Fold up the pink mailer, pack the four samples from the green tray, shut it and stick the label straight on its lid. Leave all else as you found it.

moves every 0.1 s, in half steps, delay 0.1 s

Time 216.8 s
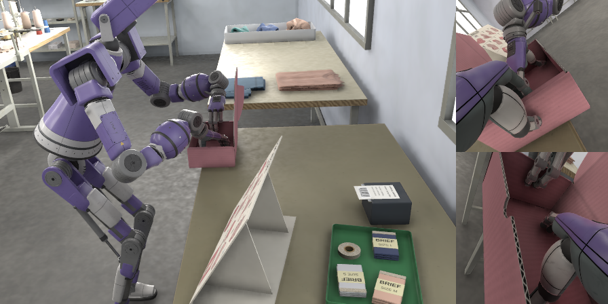C526 R473701656502600502561497579096t515463605i521630607m504630608r487631605e412670579 L476688693498595470506530595010t514466623i523441624m505440623r490457556e415667751

L502496500486498502500
hold
L500496498496500501500
Rm502487507
hold
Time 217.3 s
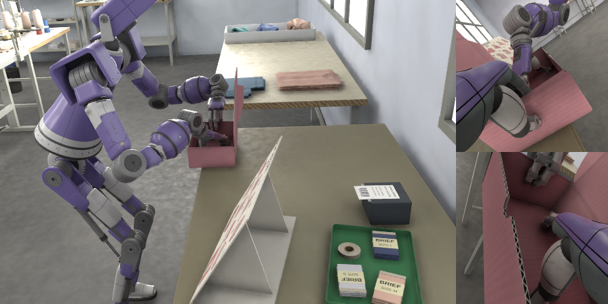C526 R473701656502600502561497579096t515463605i521630607m504630608r487631605e412670579 L476688693498592460506540592009t514466623i523442624m505441623r490457556e413668750

Lt503474488i498512495m500507496r500500499
Rt501504503
hold
Rm501487507
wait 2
Lt502481493i499508497m501504498
Lt501486495i499505498m501502499
L502496498500500502500t501489497i499504499m501500500
Rm501488507 L503496496502500500500t501491498i499503499m500499500
L503498496508500499500t501493498i500503499
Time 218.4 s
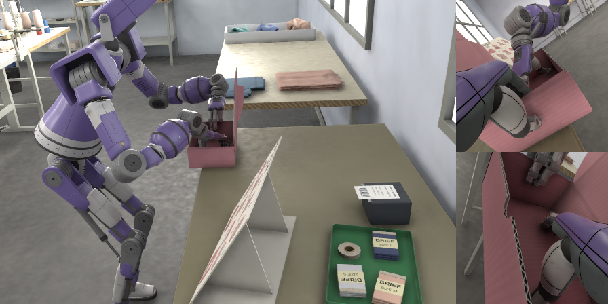C526 R473701656503600502561497579096t515463605i521630607m504630608r487631604e412670579 L476687693497592460506540592011t514467623i523441624m506440623r490457556e413668750

L501500496514500500500t500494498i500502499m500499500
L501502494524500499500t500495498i500501499
L501504492531500498500t500493498i500503499m500502500
Rt502504503 L501508492534500499500t500493499i500503500m500502500
L501510492536500499500
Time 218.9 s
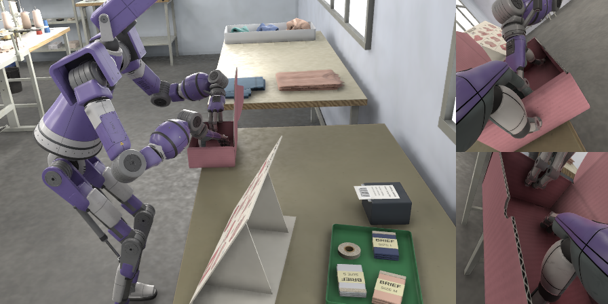C526 R472701656503600502561497579096t514463605i521630607m504630608r487631604e412670579 L476688692499598479506521598011t514467623i523442624m506440623r490457555e416666751

Rm502488506 L501510492533500498500t500494499
L501512494528500500500
L501512496520500499500
Rt503504503 L503510496514500500500
L502510498508500501500i500502499
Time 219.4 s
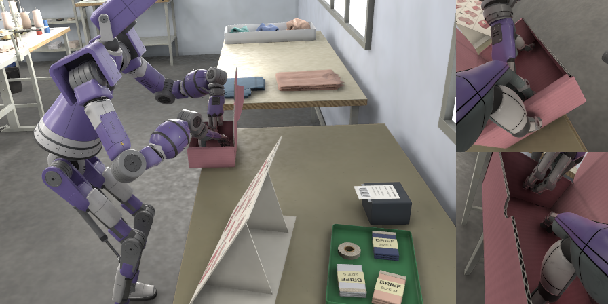C526 R473701656503600502561497579096t515463605i521630607m504630608r487631604e412670579 L476689692501600503506497600011t514467624i524442625m506441623r490457555e422663751

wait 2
Lt501491498m500501500r500500501
Lt502481493i498508497m499506497r500501502
Lt504470487i497513495m499511495
Lr500500501
Lt504470487i498514495r500499500
Li498513495
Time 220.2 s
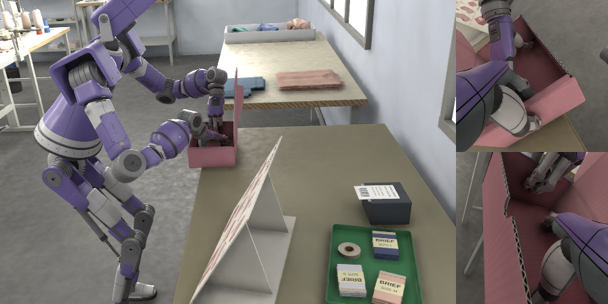C526 R473701656503600502561497579096t515463605i521630607m504630608r487631604e412670579 L476689692500600505506495600008t514466623i523443624m506443623r490457556e423663750

hold
Rm501488505
hold
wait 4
L502506500496500501500
Rm502489507 L502504502490500501500
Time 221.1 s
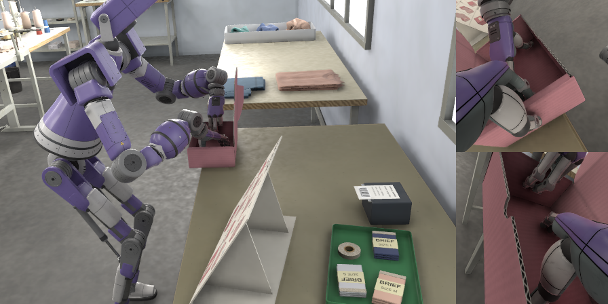C526 R473701656502600501561498579096t515463605i521630607m504630607r487631604e412670579 L476689692500600505506495600007t514466623i523444624m506444623r490456556e423663750

L501502504482500502500
L501500506475500503500
L503496510469498504500t503470486i498511496r500501499
Rm501488507 L502494512465498503500e472514500
L502492512465498503500m500509495
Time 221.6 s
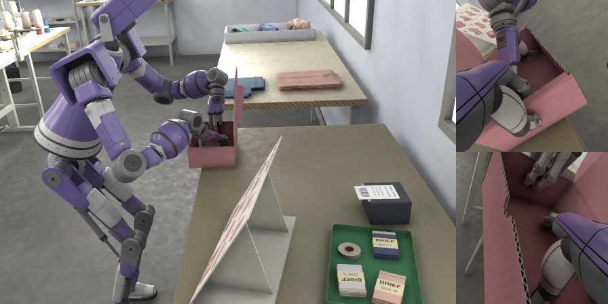C526 R473701656502600502561497579096t515463605i521630607m505631608r487631604e412670579 L476688692499599489507511599007t514466623i523444624m506444623r490455557e419664752

L502492512469498504500t504468485i498514494m499512494
Rt501503503 L503490510479498503500
L505490507486498502500i498515494m499513493
Rm500488506 L503490504
Rm500488506
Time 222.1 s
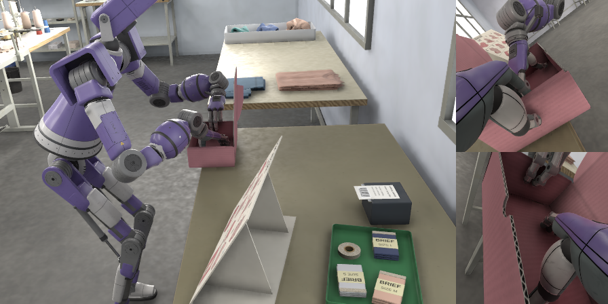C526 R473701656502600502561497579096t516463605i521630607m505631608r487631604e412670579 L476688693498595468507533594005t514465623i524445625m504445624r490456557e414667751

Rm499488506
hold
Rt500503502
Rt500503503
hold
Rt500504503m499488506
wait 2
L504492503t502473489i497511496m500511494
L504494503t502477491i497509496m500509495
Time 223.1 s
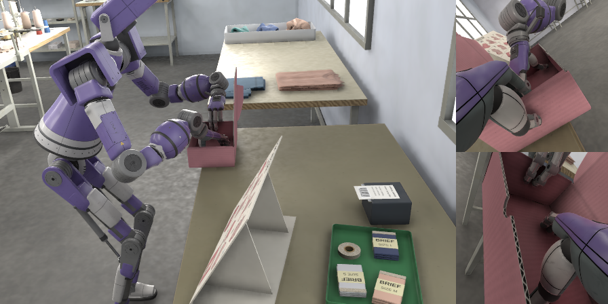C526 R472701656502600502561497580096t515463605i521630607m504631608r487631604e412670579 L476688693498594467506533594005t515465623i525445625m505445624r490456556e414667751

L504498503t501479493i497508497m500508496
L504502501502500500500t501481493i498507497m500507496
Rm499487506 L502508500t501482494
L502512500504498503500t501483495i499506498m500506497
L502516498504498503500t500484495
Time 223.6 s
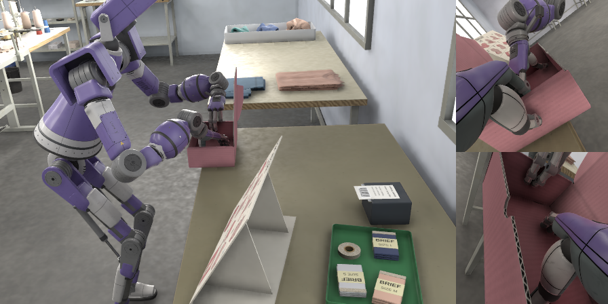C526 R472701656502600502561497580096t515463605i521630607m504631608r487631604e412670579 L476688694499595467507533594005t515465624i524445625m506444624r490456556e414667751

L502520498t500485495
L502522498
L502522498501500504500t502485495i498508497m499504498
hold
hold
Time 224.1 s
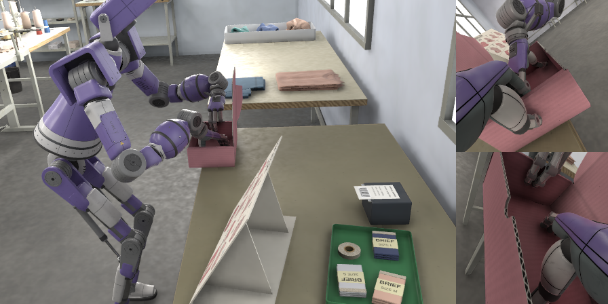C526 R472701656502600502560497580096t514463605i521630607m503631608r487631605e412670579 L476688694500595469507531595005t515465624i524444625m506444624r490456556e414667751

Lt501486495i499507497
Rt501503503
hold
Rm500486507
hold
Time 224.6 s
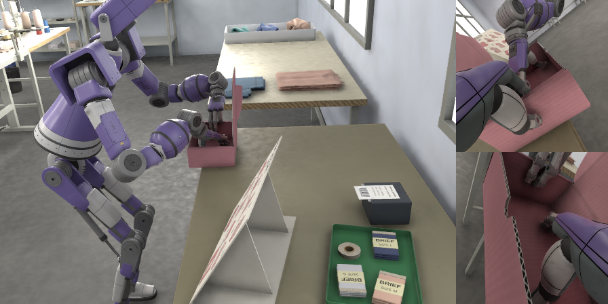C526 R472701656502600502561497580096t515463605i521630607m504631608r487631604e412670579 L476688694500595469507531595006t515465624i524444625m506443624r490456556e414667751

Rt502503502m501486507
Lt501489497i499505498m500503498
L502518498t500496499i500502499m500501499
L502514498t500501500i500499500m500499500r500500501
L502510498t500501500i500499500m500499500r500500501
L502504498t500502500i500498500m500498500r500500501
L502498500503498504500t500502500i500498500m500498500r500500499
L500490500508498503500t500506500i500493500m500494500r500501501
L498478498514500500500t500512500i500487500m500489501r500502504
L498470498520500499500t500516500i499483500m500484501r500501505
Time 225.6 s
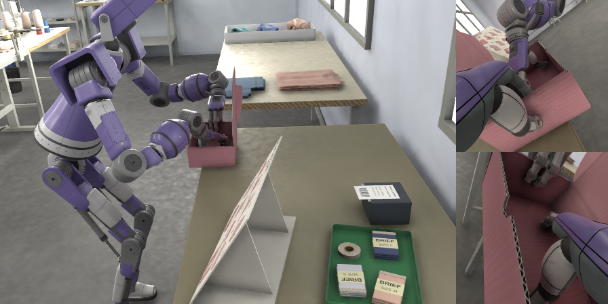C526 R472701656502600502561497580096t515463605i521630607m505631608r487631604e412670579 L476687694498596471505529596013t515468624i524440625m506440624r490456556e415667751

L500460500526498500500t500515500i499484500m500484501r500501505
L500452502530496502500m500489500r500501505
Rt500503502m499486507 L501454506526492505500
L504460513519488509500r500502503
L507474521508482513500m500499500
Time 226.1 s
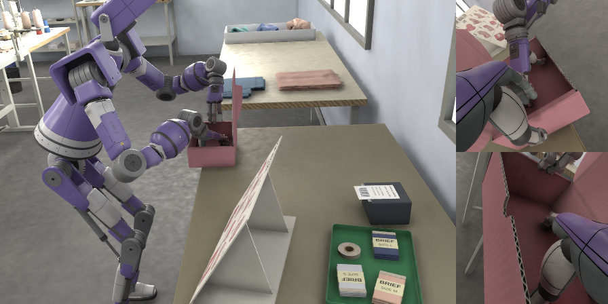C526 R472701656502600502561497580096t515463605i521630607m504631608r487631605e412670579 L476676695498600494502506600051t515486624i524420625m506421625r490459564e423660754

L510484528500476516500
L512492532496474518500
L514496534493472519500
L513496536493470521500
L511496536493470519500
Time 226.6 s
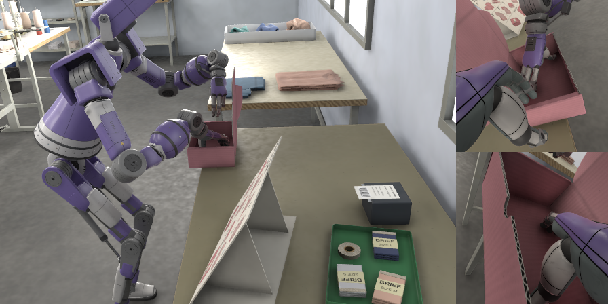C526 R472701656502600502561497580096t515463605i521630607m504631608r487631604e412670579 L477672702485599493480504598052t515487624i524420625m506420625r490460566e423657757

Rt501502502 L511496536493470519500
L512498534493472519500
L511498536495472520500
L512496534495472520500
L514498532493470519500
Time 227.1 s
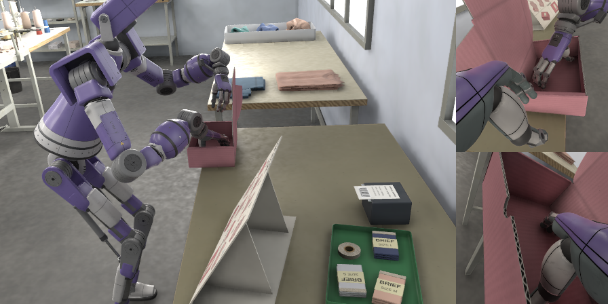C526 R472701656502600502560497580096t515463605i521630607m504630608r487631605e412670579 L479670712471594481454504589052t515487624i524420625m506420625r490460566e420656761

L516498530491470519500
L519500523488472517500
L526500518486472514500e497508494
L529502510484472514500
L533502507484472514500
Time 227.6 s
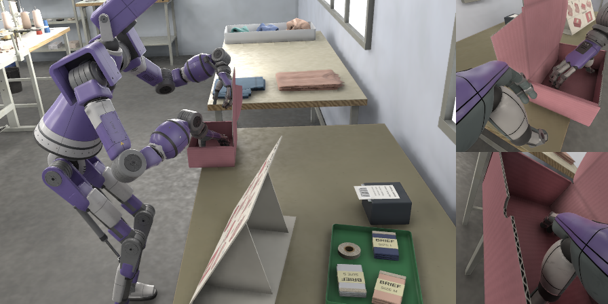C526 R472701656502600502560497580096t515463605i521630607m504630608r487631604e412670579 L484669718463585463431502573052t515487624i524420625m506420625r490460566e419656762

L534502505482472512500
L534500505482472512500
L534502505482472512500
L534502505482472512500
L534504503482470512500
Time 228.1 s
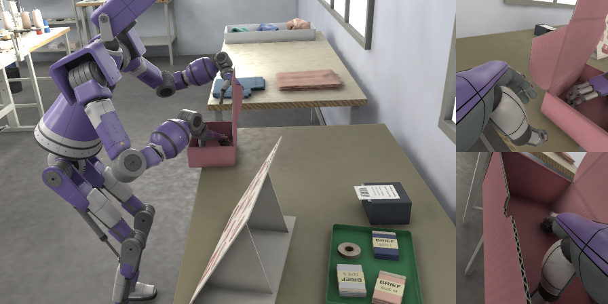C526 R472701656502600502560497580096t515463605i521630607m504630608r487631604e412670579 L492669719466573441415503552052t515487624i524420625m506420625r490460566e419658759

L534502503482472512500
L543504498480472511500
L551504493481472509500
L562504486481472506500
L569504481479472503500
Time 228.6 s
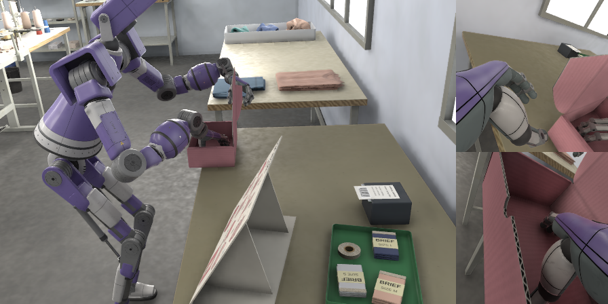C526 R472701656502600502560497580096t515463605i521630607m504630608r487631604e412670579 L503669718477558421404500528052t515487624i524420625m506420625r490460566e421661755

Rt500503503 L569504479481474504500
L559504480485478504500
L545504484488484502500
L528504490494490501500
L515502496498494500500
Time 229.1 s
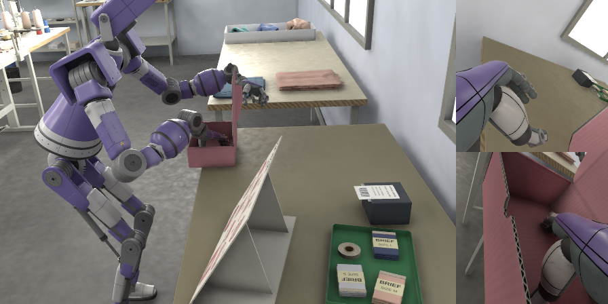C526 R472701656502600502561497580096t515463605i521630607m504631608r487631604e412670579 L520669713493544410400500508052t515487624i524420625m506420625r490460566e427663746

hold
hold
Rm500486508
L503502496
L500502488
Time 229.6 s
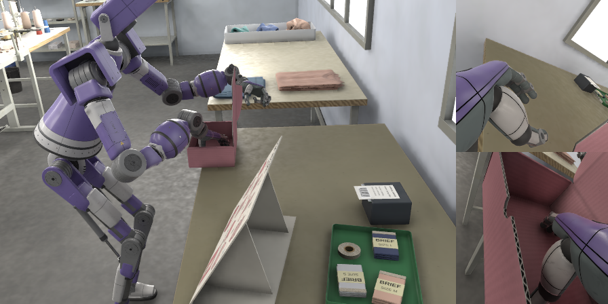C526 R472701656502600502561497580096t515463605i521630607m504631608r487631604e412670579 L521669712496543410400500505052t515487624i524420625m506420625r490460566e428663746

L497500475
L489502462
Rt501503503 L480502457500502500500
L467502461
L457500472
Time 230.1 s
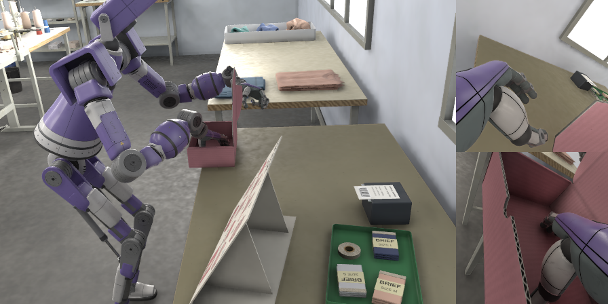C526 R472701656502600502561497579096t515463605i521630607m504631609r487631604e412670579 L518669704495543410400500506052t515487624i524420625m506420625r490460566e425666744

Rm499485506 L448500485
L442500496
L436500495
L439496492t504502501
Rm500486507 L446494485t504503501
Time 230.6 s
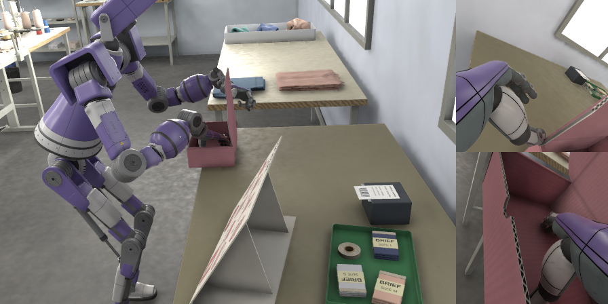C526 R472701656502600502560497580096t515463605i521630607m504630608r487631604e412670579 L503669701495543410400500506049t513484624i524420625m506420625r490460566e412671746

L457492474
L471490462t504507501
L488492454t503508500
L502494452t503507500
L514496455t502506500
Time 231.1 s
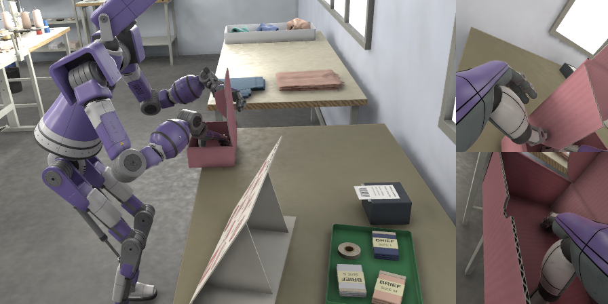C526 R472701656502600502560497580096t515463605i521630607m504630608r487631604e412670579 L494666693495543410400500506052t515487625i524420625m506420625r490460566e403674746

Rm500487507 L516498468
L515500480
Lt502500500
L504502497t501498500
Lt501497500
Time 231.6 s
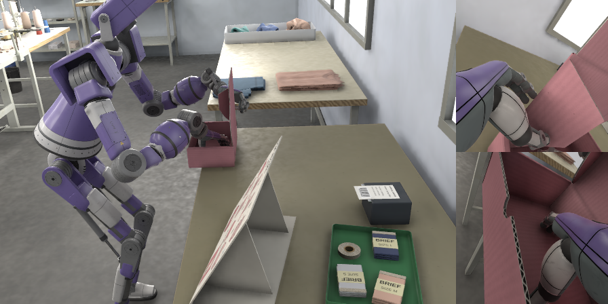C526 R472701656502600502561497580096t515463605i521630607m504630608r487631604e412670579 L497666687494543410400500506056t516491625i524420625m506420625r490460566e407674743

Rm499487506 Lt501497500
Lt500499500i500503500m500503500
Rt500504503 L504502497t499500500i500508500m500508500
L507500495i500512500m500512500
L511500491i500512500m500512500
